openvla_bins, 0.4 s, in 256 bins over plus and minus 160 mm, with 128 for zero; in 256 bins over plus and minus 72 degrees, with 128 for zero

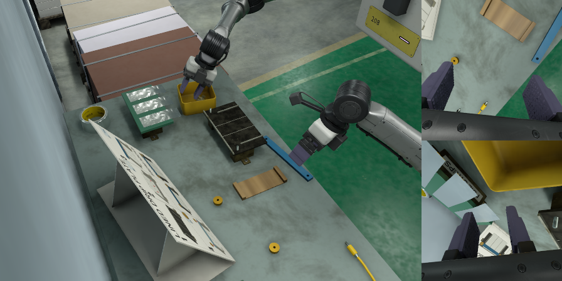R -69 -162 1299, -47 75 47, 88 37 28, 39. L 238 21 974, -38 61 69, 65 -36 67, 94. Base. Camera 1806, -1 -69 -72

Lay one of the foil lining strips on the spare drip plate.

121 144 115 141 88 124 105 128 128 128 128 128 128 255 128 128 128
